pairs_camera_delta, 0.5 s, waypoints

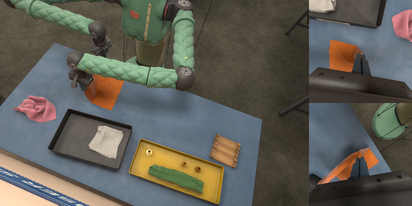R -308 -277 1169, -9 44 89, 69 -62 38, 2. L -388 -79 1062, -14 56 82, -94 -34 7, 2. Base. Camera 1089, 9 -44 -89

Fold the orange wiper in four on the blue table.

R: position x=+4 y=+3 z=+4 rotation rx=-0.1 ry=-0.4 rz=+1.3 grip=-2 | L: position x=+5 y=+3 z=+3 rotation rx=+0.5 ry=-0.8 rz=+0.5 grip=-2 | base forward=+0 left=-1 turn_left=+0.0
